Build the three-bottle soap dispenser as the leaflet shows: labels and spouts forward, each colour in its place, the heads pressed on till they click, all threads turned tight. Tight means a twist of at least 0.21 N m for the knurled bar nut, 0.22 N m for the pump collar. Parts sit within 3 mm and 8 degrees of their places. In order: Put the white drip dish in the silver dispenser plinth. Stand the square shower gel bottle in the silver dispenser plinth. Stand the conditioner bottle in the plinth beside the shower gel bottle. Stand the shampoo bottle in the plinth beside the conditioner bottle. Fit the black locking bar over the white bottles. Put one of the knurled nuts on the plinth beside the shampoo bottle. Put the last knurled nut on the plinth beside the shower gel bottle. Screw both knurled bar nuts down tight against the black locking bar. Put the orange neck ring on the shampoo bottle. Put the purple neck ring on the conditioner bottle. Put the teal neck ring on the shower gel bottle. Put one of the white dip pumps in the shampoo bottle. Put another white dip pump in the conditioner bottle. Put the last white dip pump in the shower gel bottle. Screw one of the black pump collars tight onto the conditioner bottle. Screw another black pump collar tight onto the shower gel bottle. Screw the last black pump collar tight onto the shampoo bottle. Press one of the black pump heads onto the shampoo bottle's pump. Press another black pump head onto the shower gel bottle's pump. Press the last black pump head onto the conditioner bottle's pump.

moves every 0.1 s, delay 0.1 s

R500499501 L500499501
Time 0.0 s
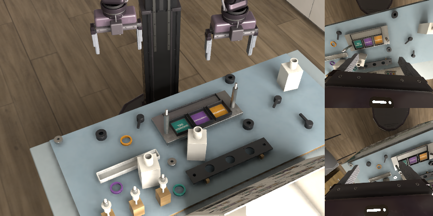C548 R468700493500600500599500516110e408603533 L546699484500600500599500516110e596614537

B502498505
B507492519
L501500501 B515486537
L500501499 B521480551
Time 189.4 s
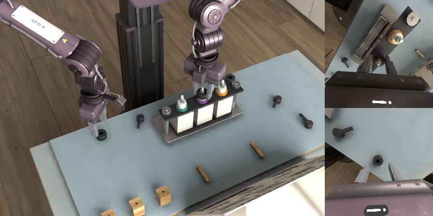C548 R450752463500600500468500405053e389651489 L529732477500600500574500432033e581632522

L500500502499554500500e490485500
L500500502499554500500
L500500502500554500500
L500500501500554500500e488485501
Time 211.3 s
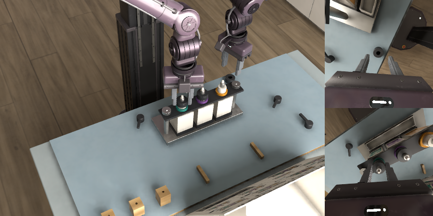C548 R513732470500600500600500505034e453618470 L559751525500600500433500575051e615643553

hold
hold
R499500500500523500500
R499501500500546500500
R498501500500554500500
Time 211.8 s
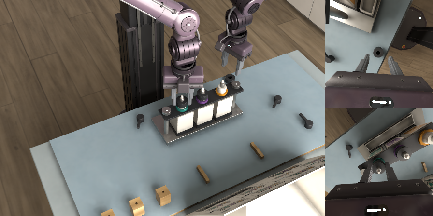C548 R513732469500600501598500481034e451620469 L559751525500600500433500575051e615643553

R498501500499554500500e496512494
R499501500499555501500
R499501500500555501500
R499501500500555500500
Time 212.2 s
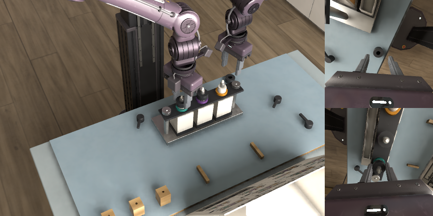C548 R513732469500600501553501415034e449626466 L559751525500600500433501575051e615642553

R498501500499554500500e497510497
R498501500499554500500
R499501500499554501500
R499501500499555501500
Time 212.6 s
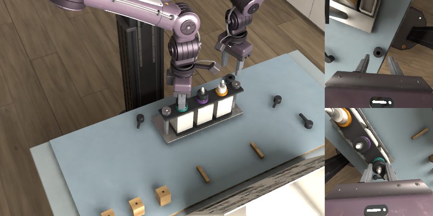C548 R513732470500600501473501404034e447631465 L559751525500600500433500575051e615643553

R498501500499555500500
R498501499499554500500e499509498
R498501499499554501500
R498501500499555501500
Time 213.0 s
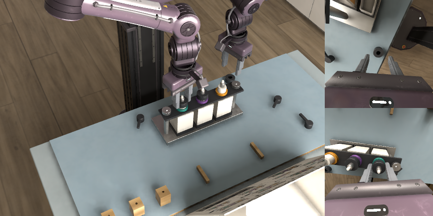C548 R514732470501600501411501455034e445635463 L559751525500600500433500575051e615643553

R498501500499555501500e501502499
R498501500500554501500e503498500
R498501500500554501500e504501500
R498501500500554501500e503499500
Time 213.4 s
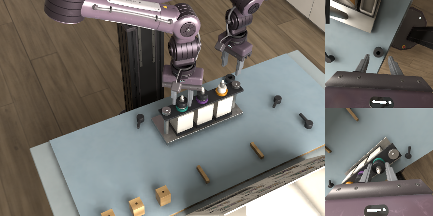C548 R514732469501600501406500535034e445636463 L559751525500600500433500575051e615643553

R498501500500554501500
R498501500500554501500e501504499
R498501500500555501500e502497500
R498501501500555501500
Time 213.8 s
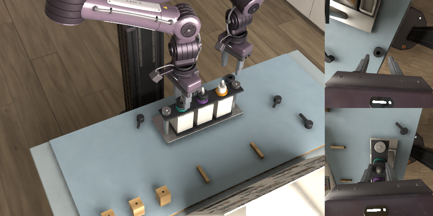C548 R514732469500600500463500593034e445636463 L559751525500600500433500575051e615642553

R498501501500554501500e503500500
R498501500500554501500e504496501
R498501500500554500500
R498501501500555500500
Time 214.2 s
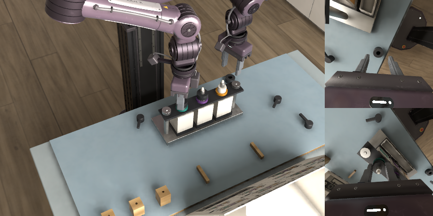C548 R514733469500600500543500590034e445637463 L559751525500600500433500575051e615643553

R498501500500551500511e499510498
R498501500500531501500
R498501500500511501500
hold
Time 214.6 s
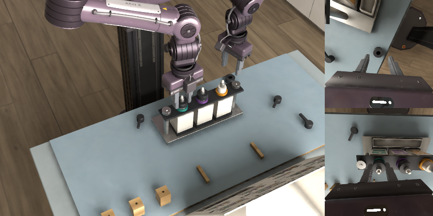C548 R514733469500600500586500551034e444639463 L559751525500600500433500575051e615642553

hold
hold
R500499502500496500500
R500498502500479499500
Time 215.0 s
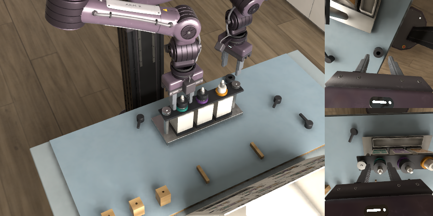C548 R513733469500600500586500551045e444639463 L559751525500600500433500575051e615642553

R500499501500461499500e504492502
R499499501500454500500
R499499501500453500500
R499499501500452500500
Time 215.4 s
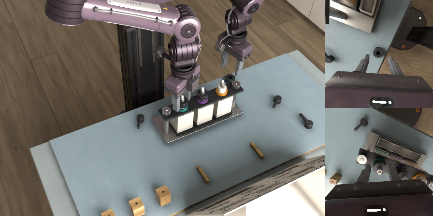C548 R513733469500600500545500589045e445636463 L559751525500600500433500575051e615643553

R499500501500452500500e505490502
R500500501500453499500
R499499501500453499500
R499499501500452500500e504490502
